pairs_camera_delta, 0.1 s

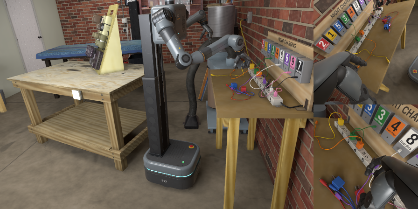R 566 -241 1527, -9 86 51, 95 -9 31, 27, tips 17 18 108, 27 78 111, 6 44 75, -13 41 67. L 444 -581 2035, -13 89 43, -72 -39 58, 71, tips 17 13 122, 29 -104 124, 6 -44 75, -13 -40 67. Base. Camera 1438, -8 -92 -39

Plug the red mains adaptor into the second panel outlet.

R: position x=-17 y=+35 z=-18 rotation rx=+3.4 ry=-4.4 rz=-1.4 grip=-12 thumb thumb_x=+0 thumb_y=+8 thumb_z=-1 index index_x=-1 index_y=-10 index_z=-2 middle middle_x=+0 middle_y=+0 middle_z=+0 ring ring_x=+0 ring_y=+0 ring_z=+0 | L: position x=+0 y=+0 z=+0 thumb thumb_x=+0 thumb_y=+0 thumb_z=+0 index index_x=+0 index_y=-2 index_z=+0 middle middle_x=+0 middle_y=+0 middle_z=+0 ring ring_x=+0 ring_y=+0 ring_z=+0 | base forward=+0 left=+0 turn_left=+0.0
